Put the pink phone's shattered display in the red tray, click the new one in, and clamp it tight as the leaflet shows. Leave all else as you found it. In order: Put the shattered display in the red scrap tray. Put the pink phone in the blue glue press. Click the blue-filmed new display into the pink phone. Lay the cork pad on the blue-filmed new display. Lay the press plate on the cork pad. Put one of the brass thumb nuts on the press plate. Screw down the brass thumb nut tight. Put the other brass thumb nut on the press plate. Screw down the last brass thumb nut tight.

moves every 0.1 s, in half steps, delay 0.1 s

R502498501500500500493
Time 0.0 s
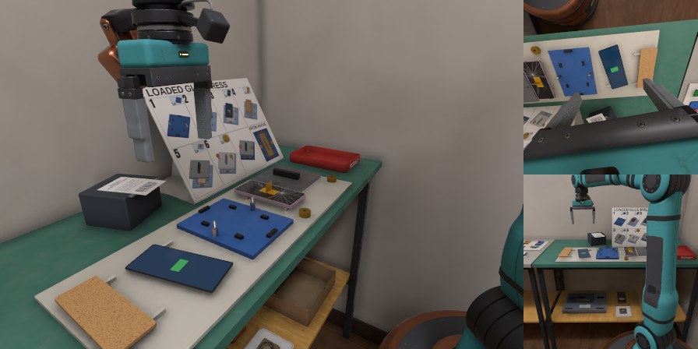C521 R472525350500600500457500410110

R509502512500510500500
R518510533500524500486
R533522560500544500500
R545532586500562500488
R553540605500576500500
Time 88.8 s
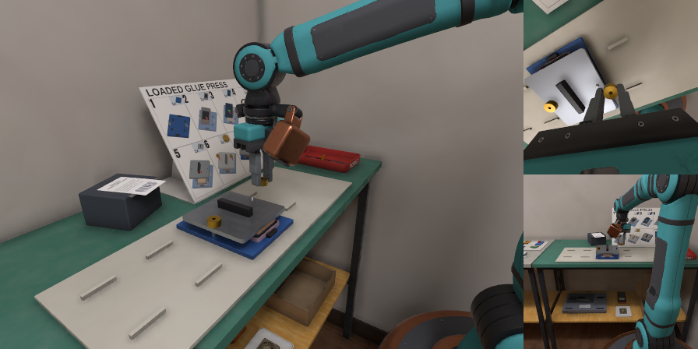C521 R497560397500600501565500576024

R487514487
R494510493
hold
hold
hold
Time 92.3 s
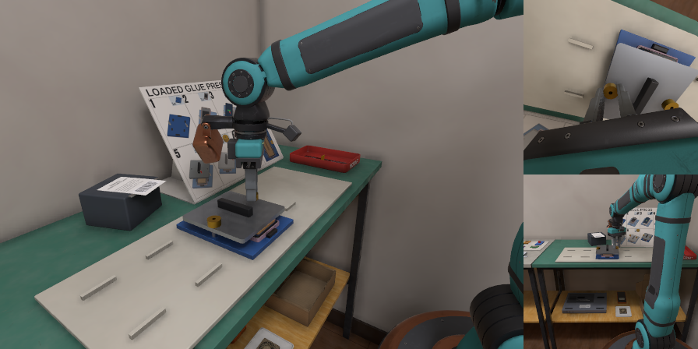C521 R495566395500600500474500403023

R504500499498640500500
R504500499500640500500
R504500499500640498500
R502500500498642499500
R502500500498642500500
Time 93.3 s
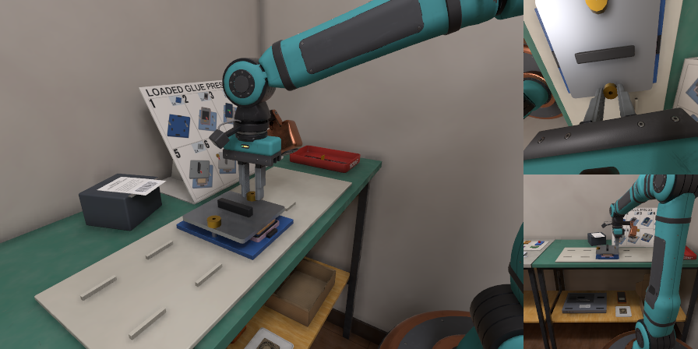C521 R495566395499600500423499564023

R500498500498640500500
R500498500498632500500
R500498500498594500500
R500498500498552500500
hold
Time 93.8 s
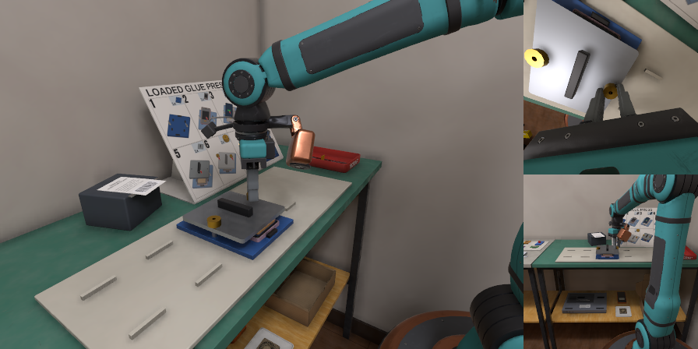C521 R495566395500600500499500600023

hold
hold
hold
R502498500500500500500
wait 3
R500498500500458500510
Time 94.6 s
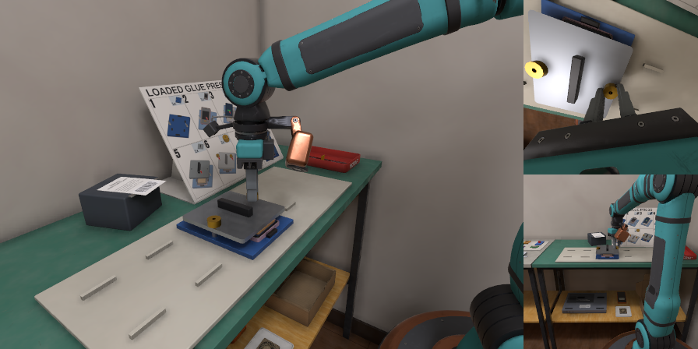C521 R495566395500600500505500600023

R500498500500416500500
R500498500500380500500
R502498500500366500500
R502498500500360500500
R502498500500358502500
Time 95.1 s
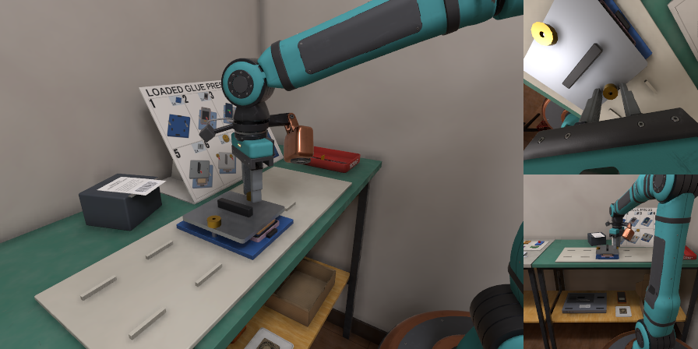C521 R495566395500600500442500582033

R502498500500358502500
R502498500500358502500
R502498500500358500500
R502498500502358500500
R502498500502356501500
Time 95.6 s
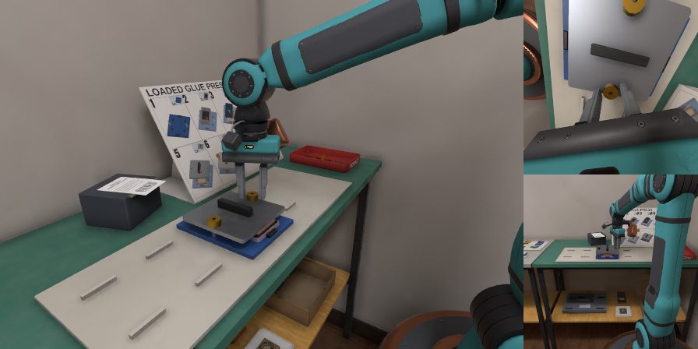C521 R495566395500600499400500494033

R502498500500356502500
R502498500500356502500
R500498500500358500500
R502498500500358500500
R502498500500358500500
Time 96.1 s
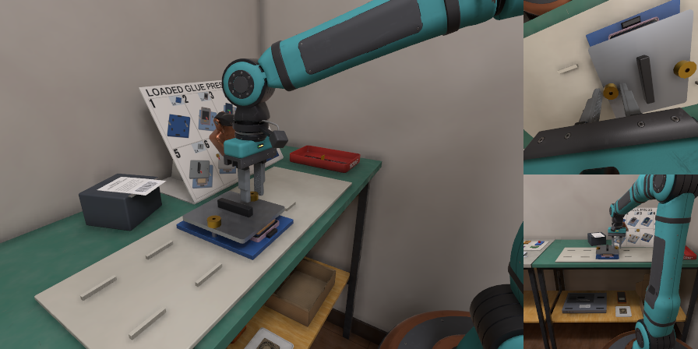C521 R495566395500600500454500411033

R502498500500358502500
R502496500500358502500
R502496500500358500500
R502498500500356500500
R502498500500356500500
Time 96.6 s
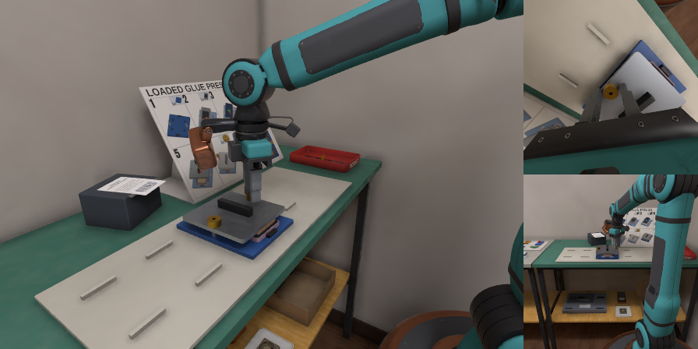C521 R495566395500600500551500414033

R502498500500356500500
R502498500500358500500
R500498500500358500500
R500498500500358500500
R502498500500358500500
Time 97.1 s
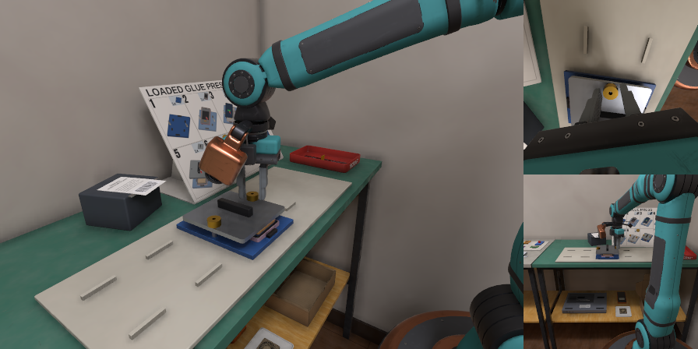C521 R495566395499600500599501489033

R502498500500358500500
R502498500500362500485
R502498500500406500500
R502498500500468500500
R502498500500538500500
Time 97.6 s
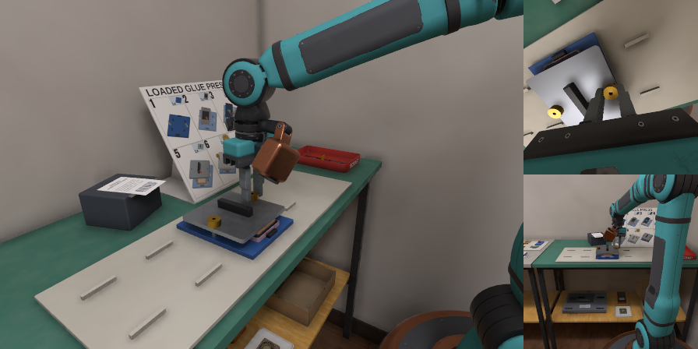C521 R495566395499600499564501577024

R502498500500590500500
R502498500500620500500
R502498500500634500490
R502498500500638500500
R502498500500640500500
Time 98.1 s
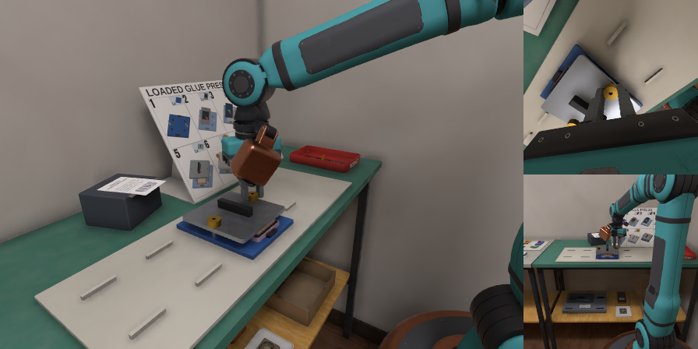C521 R495566395499600500595501530024

R502498500498640500500
R502498500498638500500
R502498500498638500500
R502498500498638500500
R502498500500640500500
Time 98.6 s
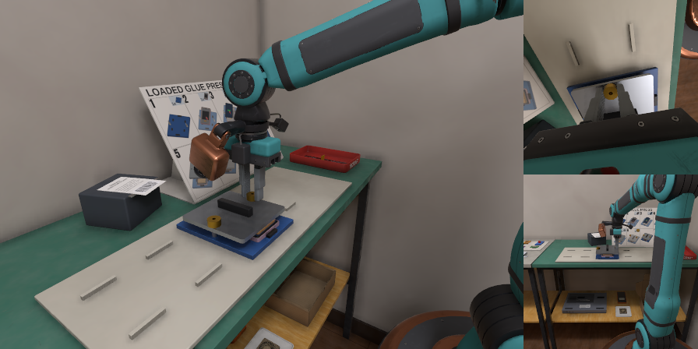C521 R495566395499600500570500429023

R502498500500640500500
R502498500500640500500
R502498500498640500500
R502498500498640500500
R502498500498638500500
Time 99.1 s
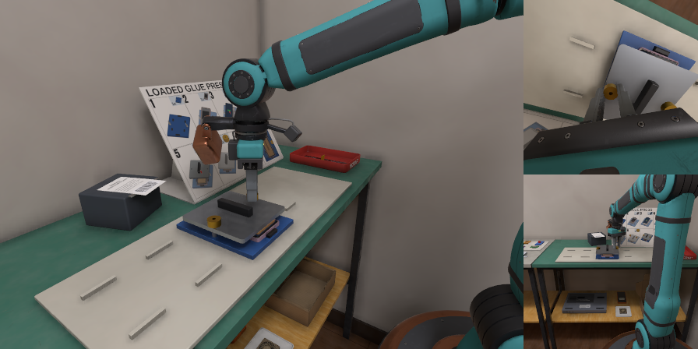C521 R495566395500600500478500403023

R502498500498638500500
R502498500498638500500
R502498500498640500500
R502498500500640500500
R502498500500640500500
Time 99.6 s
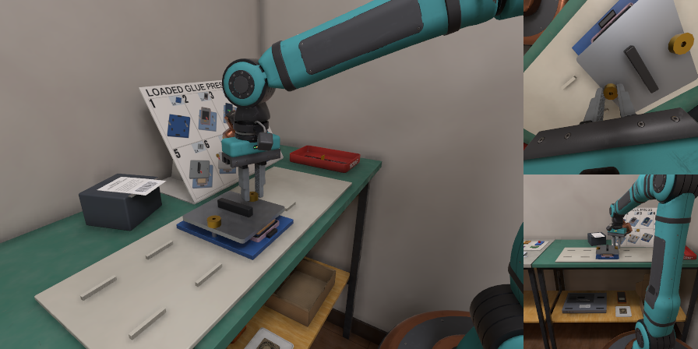C521 R495566395499600500410500456023

R502498500498640500500
R502498500498640500500
R502498500498638500500
R502498500498638500500
R502498500498638500500
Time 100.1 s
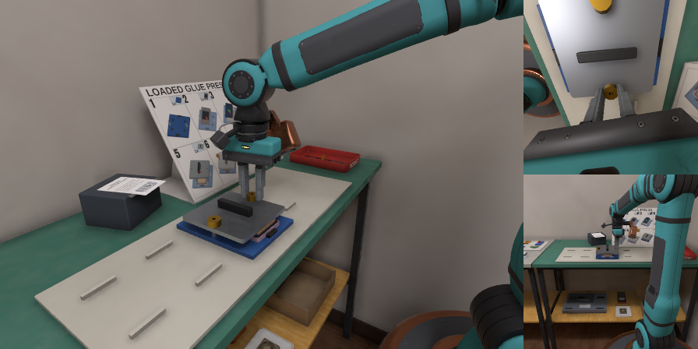C521 R495566395499600500420499560023

R502498500498640500500
R502498500498636500500
R502498500498604500500
R502498500498560500500
hold
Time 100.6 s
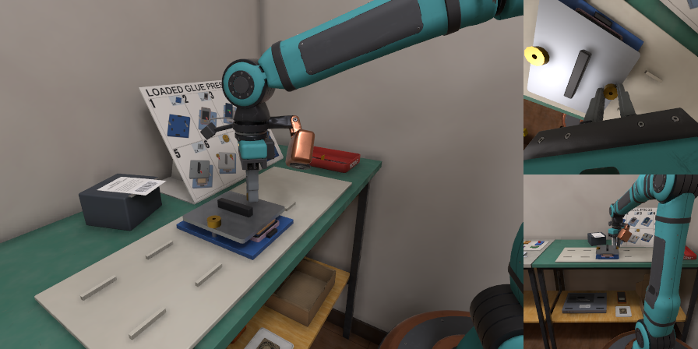C521 R495566395500600500497500600023

hold
hold
hold
R502498500500456500510
R502498500500410500500
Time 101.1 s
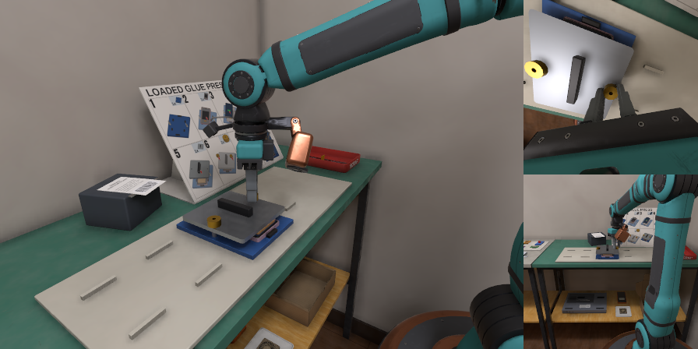C521 R495566395500600500503500600027

R502498500500374500500
R502498500500362500500
R502498500500358500500
R502498500500358500500
R502498500500358500500
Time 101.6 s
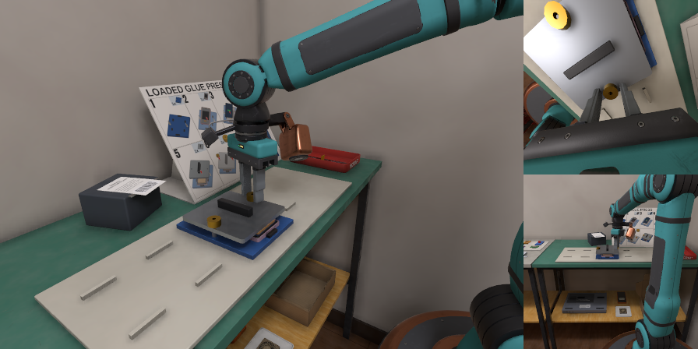C521 R495566395500600500424500565033

R502498500500358502500
R502498500500358502500
R502496500500358502500
R502498500502358501500
R502498500502356501500
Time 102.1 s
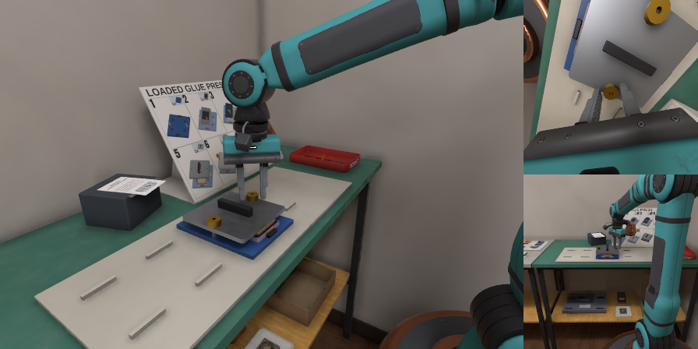C521 R495566395500600499405500470033

R502498500500356502500
R502498500500358500500
R502498500500358500500
R502498500500358500500
R502496500500358502500
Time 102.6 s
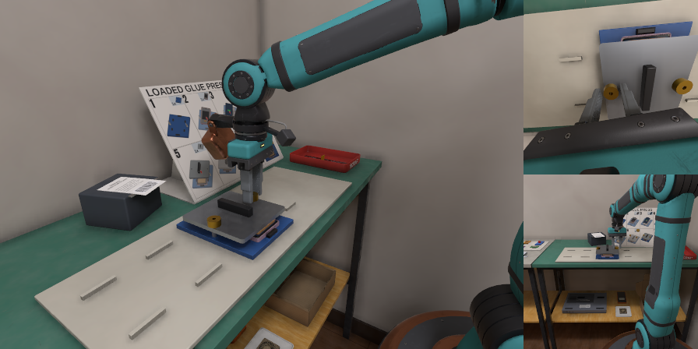C521 R495566395500600500476500403033

R502496500500358502500
R502498500500358500500
R502498500500358500500
R500498500500358500500
R502498500500356500500
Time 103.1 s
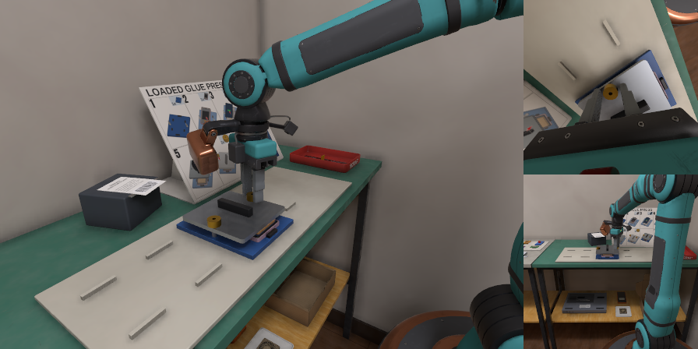C521 R495566395500600500570500429033

R502498500500356500500
R502498500500358500500
R502498500500358500500
R502498500500358500500
R502498500500358500500
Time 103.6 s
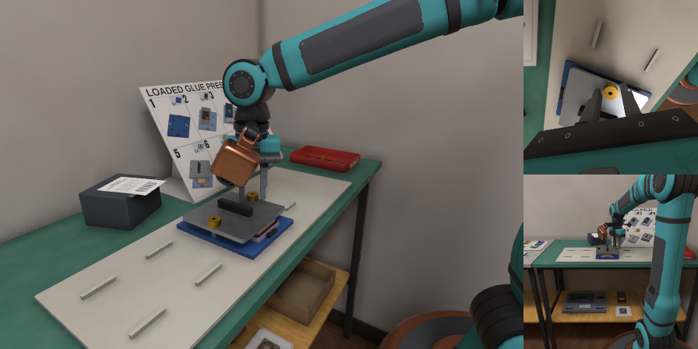C521 R495566395499600500597501523033

R500498500500368500485
R500498500500418500500
R500498500500482500500
R502498500500550500500
R502498500500598500500
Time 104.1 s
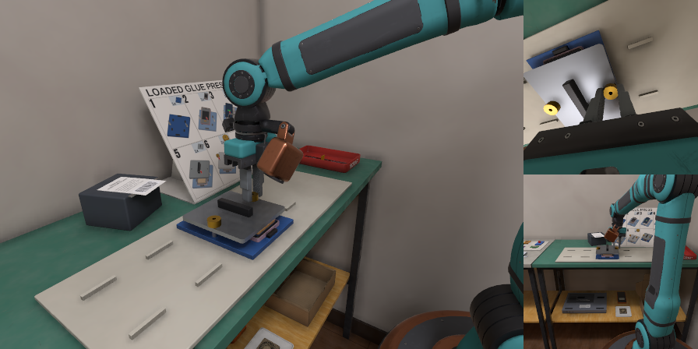C521 R495566395499600499566501575024

R502498500500624500500
R502498500500636500490
R502498500500638498500
R502498500500640498500
R502498500500640500500
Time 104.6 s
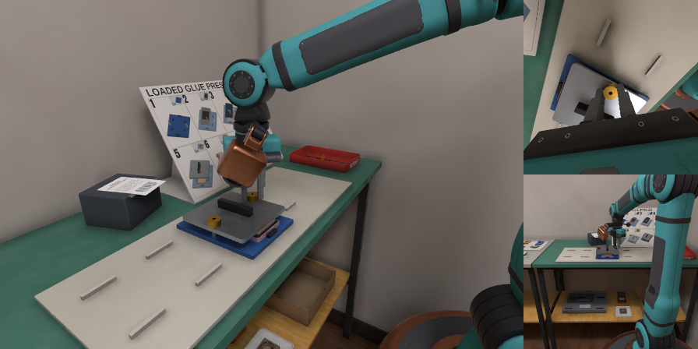C521 R495566395499600500600501506023

R502498500500638500500
R502498500500638500500
R502498500498638500500
R502498500498640500500
R502498500498640500500
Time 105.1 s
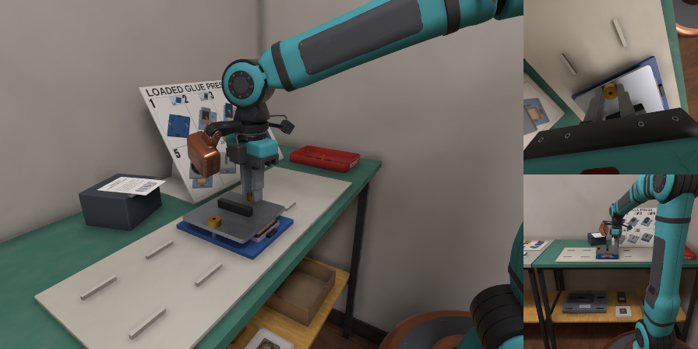C521 R495566395500600500559500419023

R502498500500640500500
R502498500500640500500
R502498500500640500500
R502498500498638500500
R502498500498638500500
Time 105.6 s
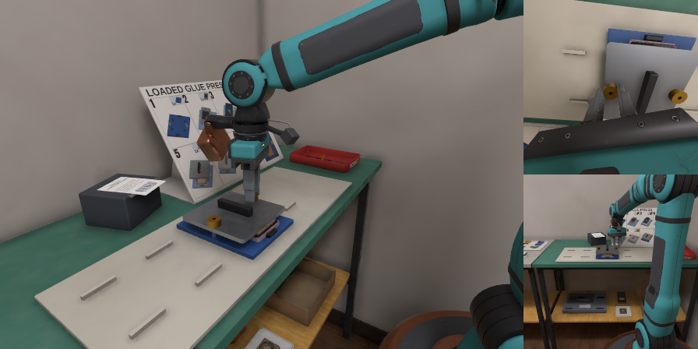C521 R495566395500600500455500411023

R502498500498638500500
R502498500498640500500
R502498500498640500500
R502498500500640500500
R502498500500640500500
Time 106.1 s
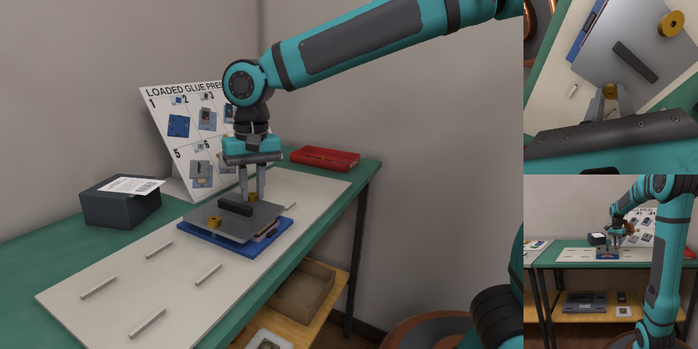C521 R495566395500600500401500490023

R502498500500640500500
R502498500498638500500
R502498500498638500500
R502498500498638500500
R502498500498640500500
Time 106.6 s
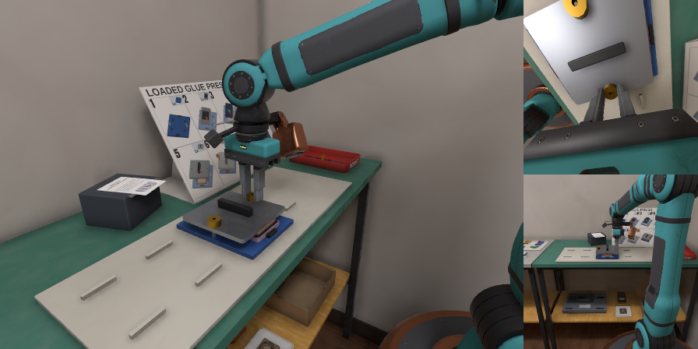C521 R495566395500600500430500571023

R502498500498632500500
R502498500498596500500
hold
hold
hold
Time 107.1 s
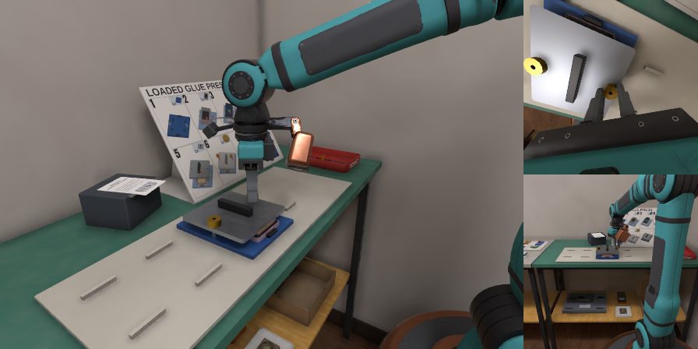C521 R495566395500600500503500600023

hold
hold
R502498500500456500510
R502498500500410500500
R502498500500374500500
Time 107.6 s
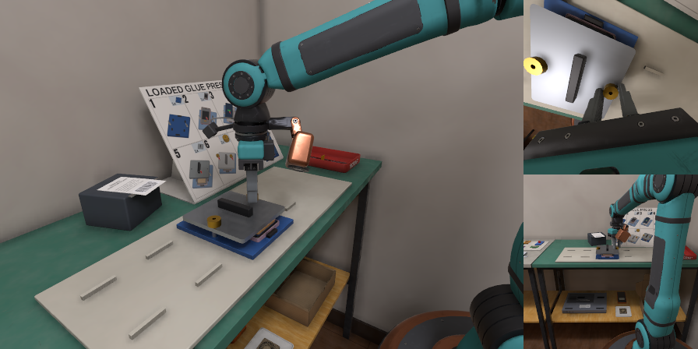C521 R495566395500600500484500599033

R502498500500362500500
R502498500500358500500
R502498500500358500500
R500498500500358500500
R500498500500358502500
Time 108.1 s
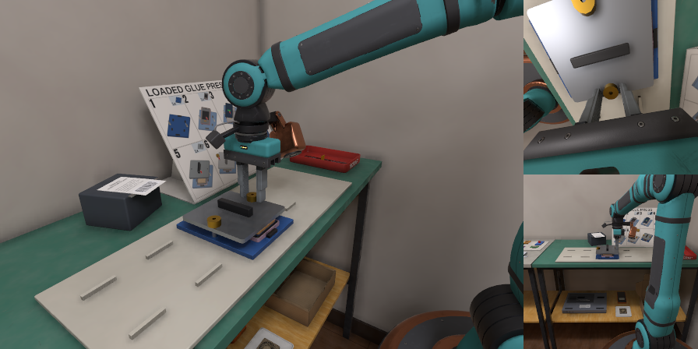C521 R495566395500600500408500540033

R502498500500356502500
R502498500500356502500
R502498500500358502500
R502498500500358502500
R502498500502358501500
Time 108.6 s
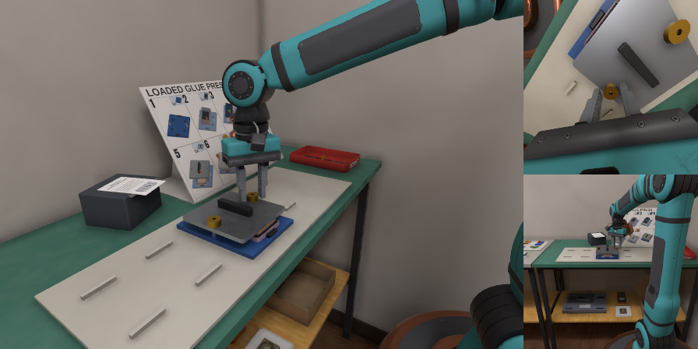C521 R495567395500600499418499442033

R502496500502358501500
R502496500500358500500
R502498500500358500500
R502498500500356500500
R502498500500356500500
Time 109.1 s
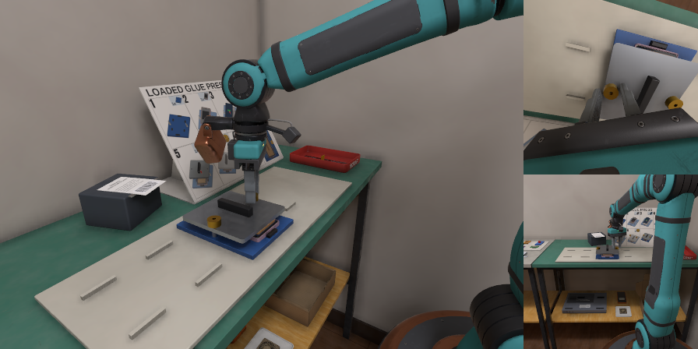C521 R495566395500600500506500400033

R502498500500358500500
R502498500500358500500
R502498500500358500500
R502498500500358500500
R502498500500358500500
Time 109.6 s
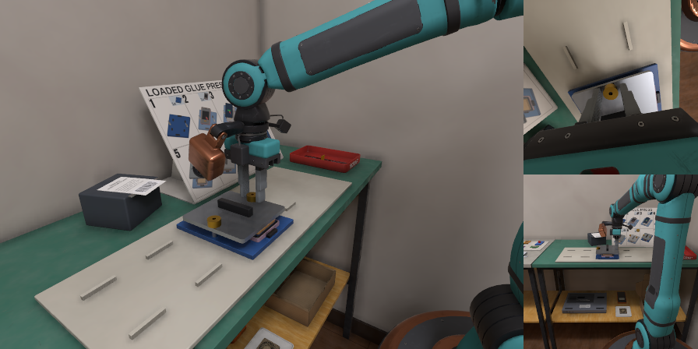C521 R495566395500600500589500454033

R502498500500358500500
R502498500500356500500
R502498500500356500500
R500498500500356500500
R500498500500368500485
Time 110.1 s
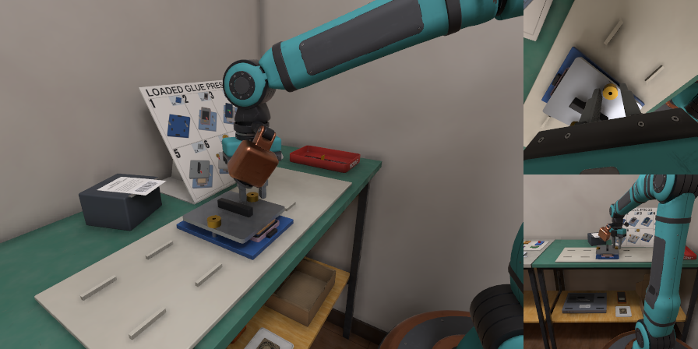C521 R495566395499600500586501552033

R502498500500418500500
R502498500500482500500
R502498500500550498500
R502498500500598498500
R502498500500626500490
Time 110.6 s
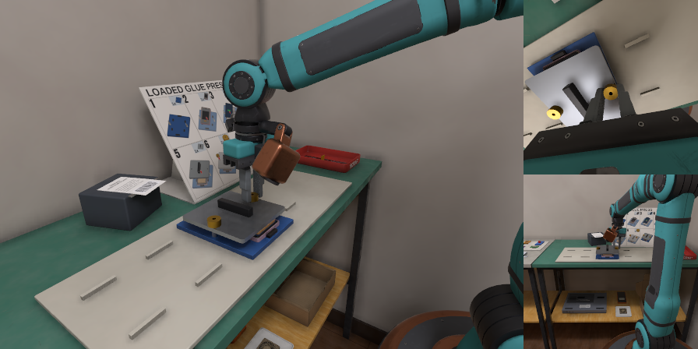C521 R495566395500600500575501566024

R502498500500636500500
R502498500500638500500
R502498500500638500500
R502498500500638500500
R502498500500640500500
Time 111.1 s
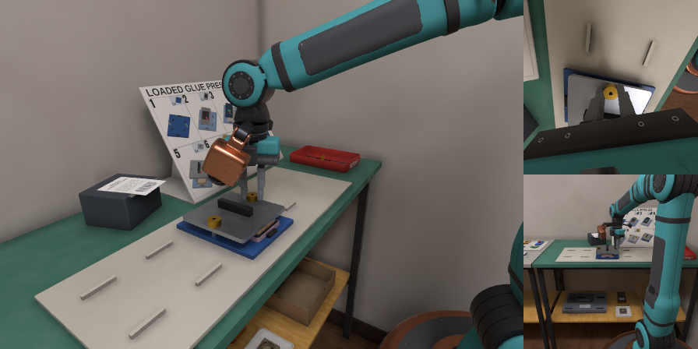C521 R495566395500600500594500467023

R502498500500640500500
R502498500500640500500
R502498500498638500500
R502498500498638500500
R502498500498640500500
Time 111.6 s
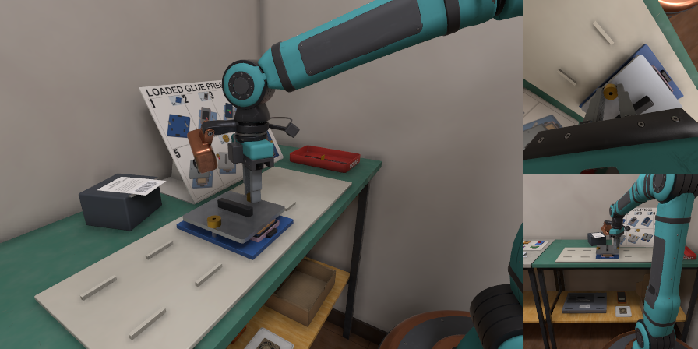C521 R495567395500600500523500403023

R502498500500640500500
R502498500500640500500
R502498500500640500500
R502498500500640500500
R502498500498638500500
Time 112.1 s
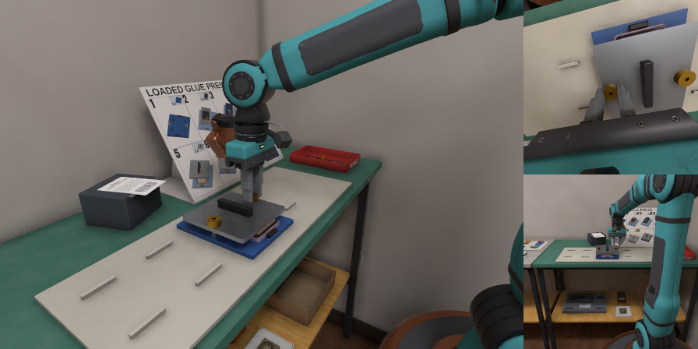C521 R495567395500600500430500428023

R502498500498638500500
R502498500498638500500
R502498500498640500500
R502498500498640500500
R502498500498640500500
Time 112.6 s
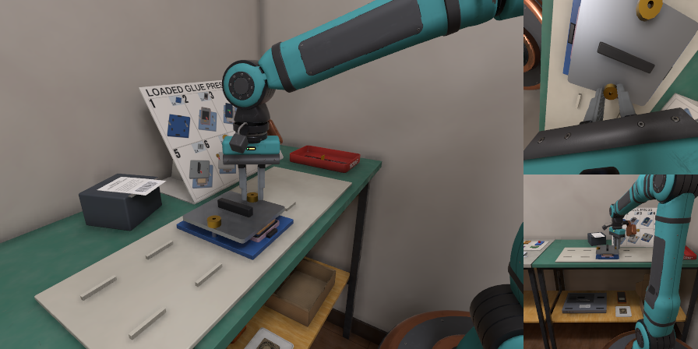C521 R495567395499600500402499519023

R502498500498640500500
R502498500498640500500
R502498500498638500500
R502498500498638500500
R502498500498632500500
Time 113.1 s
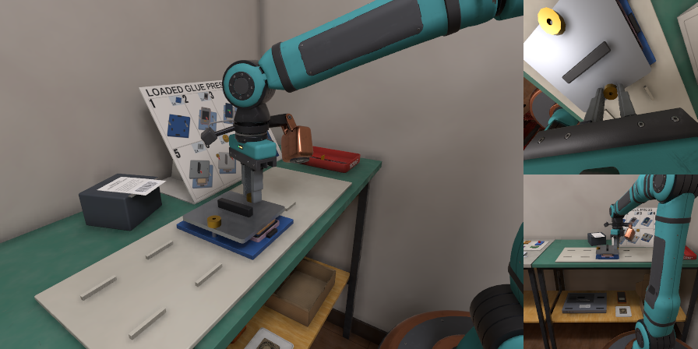C521 R495567395499600500463499593023

R502498500498596500500
hold
hold
hold
hold
